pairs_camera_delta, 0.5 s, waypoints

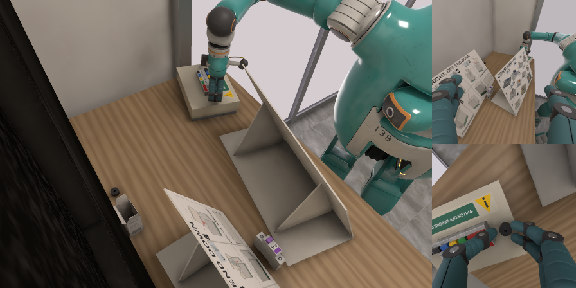R -3 -157 954, -7 62 78, -2 78 -63, 21, tips 0 -20 145, 12 19 146, -12 19 146. L 401 96 375, -74 -24 63, 63 -58 51, 126, tips 0 75 145, 12 -74 147, -12 -74 147. Base. Camera 739, 7 -62 -78

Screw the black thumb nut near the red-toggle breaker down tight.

R: position x=-2 y=+1 z=-1 rotation rx=+4.2 ry=-41.8 rz=-51.7 grip=+1 thumb thumb_x=+0 thumb_y=+0 thumb_z=+0 index index_x=+0 index_y=+0 index_z=+0 middle middle_x=+0 middle_y=+0 middle_z=+0 | base forward=+0 left=+0 turn_left=+0.0
